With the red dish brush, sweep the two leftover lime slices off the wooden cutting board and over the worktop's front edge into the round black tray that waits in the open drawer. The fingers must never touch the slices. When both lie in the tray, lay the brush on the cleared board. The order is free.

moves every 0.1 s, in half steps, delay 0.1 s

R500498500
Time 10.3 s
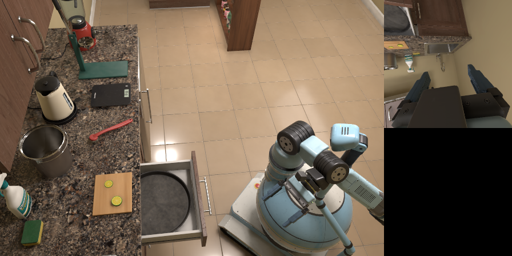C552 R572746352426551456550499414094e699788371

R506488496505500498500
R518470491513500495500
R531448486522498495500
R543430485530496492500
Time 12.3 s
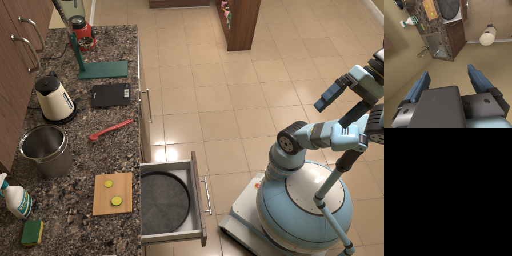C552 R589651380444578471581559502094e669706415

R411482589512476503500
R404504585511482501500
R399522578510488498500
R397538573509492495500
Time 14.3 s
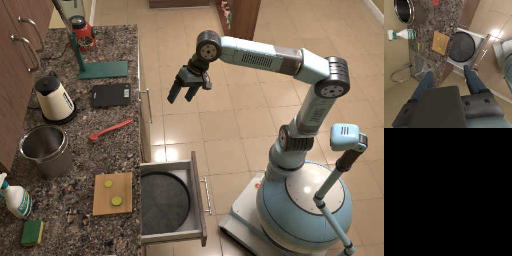C552 R489718448458589481570545556075e623687455

R450560540510482511500e468506483
R446566539512480512500e458516440
R439578549515478514500e445520438
R436584551517474515496e439520456
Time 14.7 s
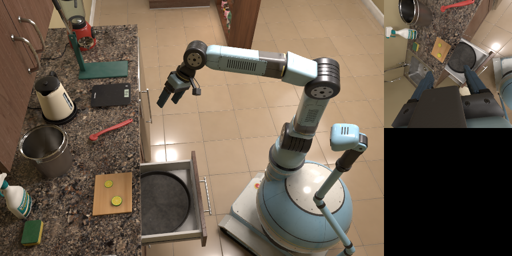C552 R479731456453587482558545568075e617688450

R436584556516472517500e438518482
R438584557516470517494e435518493
R438586557516468517500e428520497
R434588555518466518497e422522505
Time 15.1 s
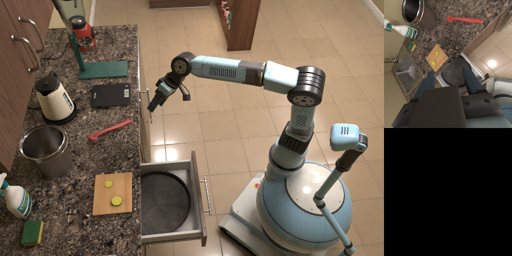C552 R465750468448583482537541583069e603692444

R433588557518466518500e417524516
R436588556519464516500e413528521
R435590558519464516500e408534527
R431592556516462517496e402540533
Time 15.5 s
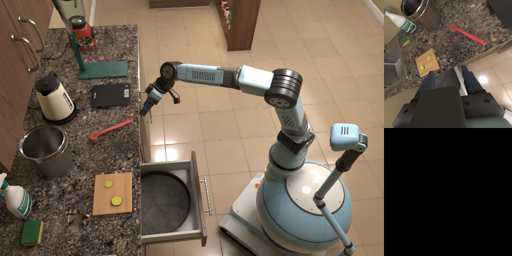C552 R451770481443579479509532594066e585698447

R430592558516460517500e398548538
R430592558517460515497e398556542
R431590556517460515500e398562547
R430590553515460514500e400570552
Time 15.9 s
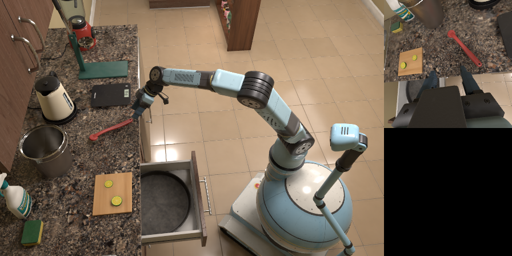C552 R434793495442576470474517595059e558712458

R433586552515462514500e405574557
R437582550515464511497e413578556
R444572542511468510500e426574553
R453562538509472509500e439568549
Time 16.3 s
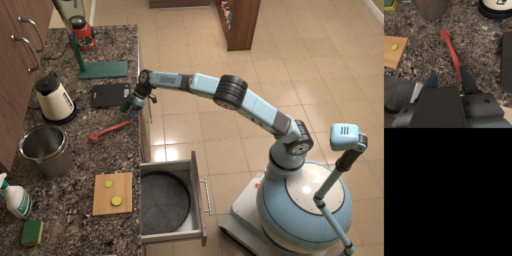C552 R422809504445575463451506587056e543724467

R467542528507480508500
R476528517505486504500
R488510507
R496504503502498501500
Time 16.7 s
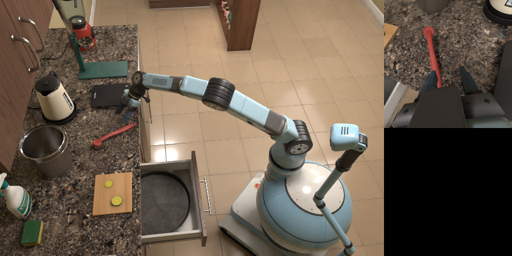C552 R415819510447574459439501579056e533736475

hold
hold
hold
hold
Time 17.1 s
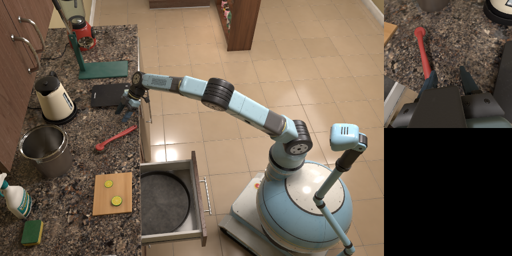C552 R414819510447574459439500579056e532737476

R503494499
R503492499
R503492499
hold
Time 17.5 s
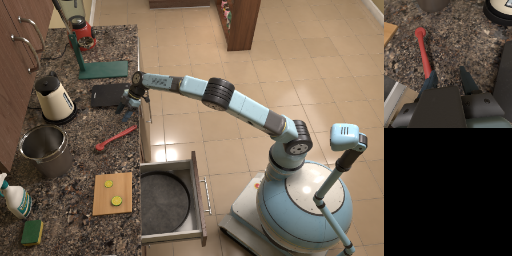C552 R415818510447574459439500579056e533736476

hold
hold
R515496483500496500496
R532494464500492500500
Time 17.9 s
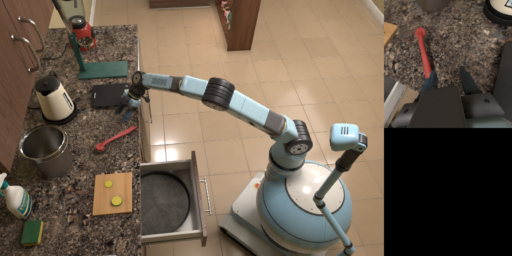C552 R415818510447574459439500579056e533736476

R545494446500488500500e524468472
R545502437500486500500e524472469
R523518442500490500500
R496532456
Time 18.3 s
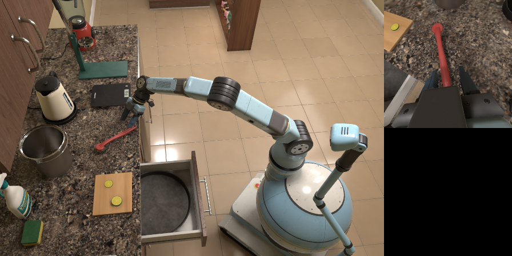C552 R423820497451574455432500573052e538730470

R481536469
R482528478500500500495
R484524483
R485520484
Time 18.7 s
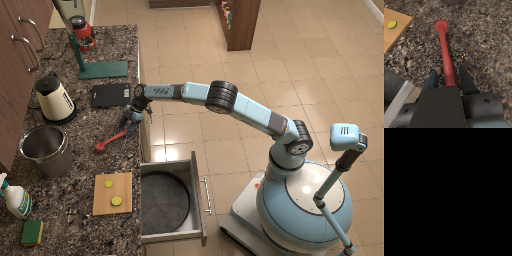C552 R420826492451574454432500573051e535733468

R491510491
hold
hold
R502496501500500500460
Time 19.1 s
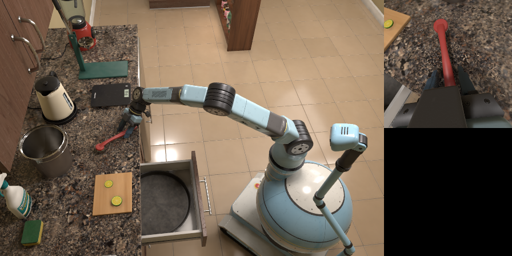C552 R418829491451574454432500573047e533736468

R502496501500500500460
R503496499500500500462
R501498498
hold
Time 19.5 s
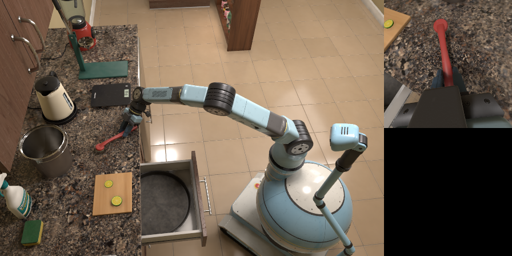C552 R418829491451574454432500573024e534736468

hold
hold
hold
R503476495501500498500e505496489
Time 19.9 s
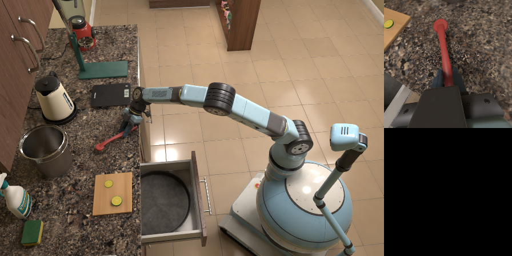C552 R418829491451574454432500573024e533736468

R503452488500502496500e512486484
R504426473501502494500e522474477
R505418462502504492500e528470469
R507422448504510482500
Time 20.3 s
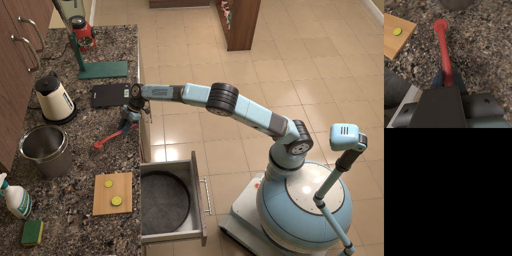C552 R419818487453576455433502574024e536733465

R508438437507516472500
R510448427508518469500
R511450421508518469500
R512452415510518469500e506512436
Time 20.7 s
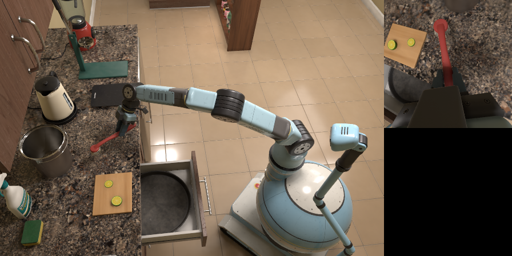C552 R421804471467588466445512583024e541730451

R513454413509520471500e502518439
R513456411509520471500e499524446
R512458415512520470500
R512458415514522471500
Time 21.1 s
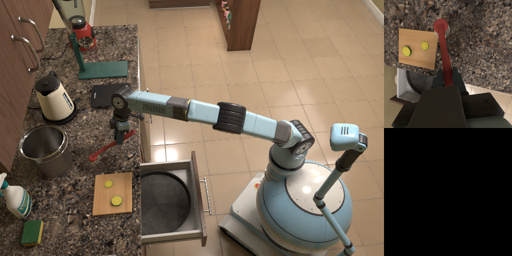C552 R423795453483596477461515591024e541735439

R513460417513522473500
R513468416515522474500
R511480417515522474500
R512492419514520476500
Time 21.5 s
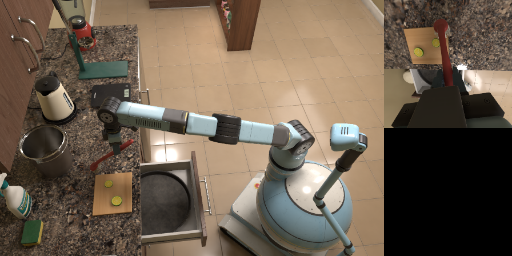C552 R426789435500599490479510597024e535744434

R511502430514518480500
R508504446511514485500
R506504463507510490500
R504502482503506495500
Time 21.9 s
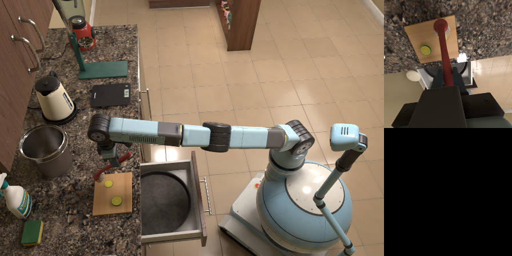C552 R427790424511599498490503599024e530754435

hold
hold
hold
hold
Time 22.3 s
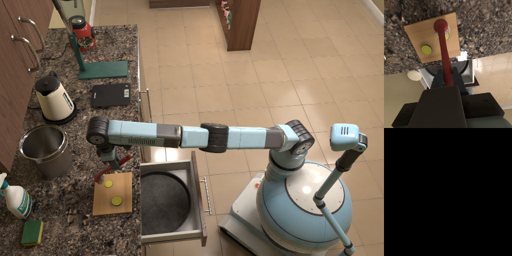C552 R427790422512599498492503600024e528757436

R498496499
hold
hold
hold
